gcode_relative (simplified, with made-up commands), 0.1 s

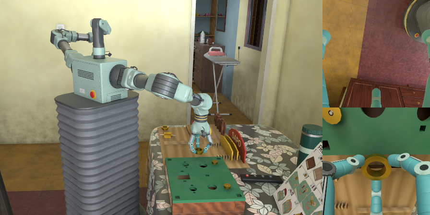R 180 -567 117, 0 0 -100, -29 96 0, 41, tips 0 -28 146, 25 14 146, -25 15 146. L 361 502 338, 0 0 -100, 0 -100 0, 142, tips 0 82 147, 71 -41 147, -71 -41 147. Base. Camera -886 -1298 737, 70 65 -30, 68 -73 1

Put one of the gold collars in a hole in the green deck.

T1 G91 G1 X-11.9 Y-13.4 Z-2.7 A0.0 B0.0 C0.0 S26.2
